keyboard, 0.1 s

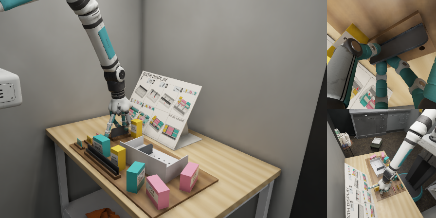R -162 460 1097, 13 98 12, -67 0 75, 14, tips 0 -16 146, 112 -36 129, 9 12 146, -9 12 146, -113 -37 129. Base. Camera 518, 1 32 95, 100 -4 0

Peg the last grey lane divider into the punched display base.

> x4 thumb 0 3 0 middle -2 -2 0 ring 2 -3 0
